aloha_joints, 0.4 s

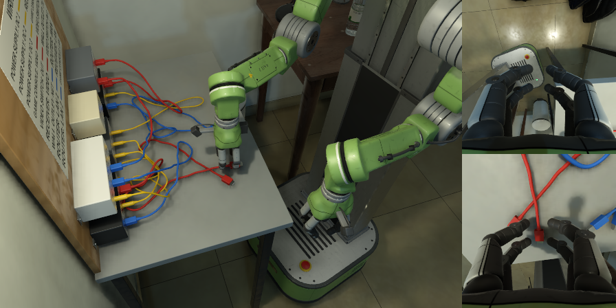R joints -19 -50 79 72 136 125 -91, 355 -102 42, 0 0 -100, -40 -91 0, 28, tips 19 -22 147, 18 22 147, -18 22 147, -18 -22 147. L joints 0 -57 56 107 130 135 -71, 278 198 51, 0 -1 -100, 94 -35 1, 20, tips 18 18 147, 18 -18 147, -18 -18 147, -18 18 147. Torso joints 705. Base. Camera 686 432 841, -34 -53 -78, -84 54 0
[0.009, -0.989, 0.975, 1.871, 2.269, 2.354, -1.247, 0.16, 0.018, 0.018, 0.147, 0.018, -0.018, 0.147, -0.018, -0.018, 0.147, -0.018, 0.018, 0.147, -0.337, -0.875, 1.376, 1.251, 2.375, 2.179, -1.582, 0.22, 0.019, -0.022, 0.147, 0.018, 0.022, 0.147, -0.018, 0.022, 0.147, -0.018, -0.022, 0.147, 0.705, 0.000, 0.000, 0.000]

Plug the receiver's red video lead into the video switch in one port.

[0.009, -0.989, 0.975, 1.871, 2.269, 2.354, -1.247, 0.16, 0.018, 0.017, 0.147, 0.018, -0.018, 0.147, -0.018, -0.017, 0.147, -0.018, 0.018, 0.147, -0.337, -0.834, 1.293, 1.239, 2.425, 2.094, -1.531, 0.22, 0.019, -0.022, 0.147, 0.018, 0.022, 0.147, -0.018, 0.022, 0.147, -0.018, -0.022, 0.147, 0.705, 0.000, 0.000, 0.000]
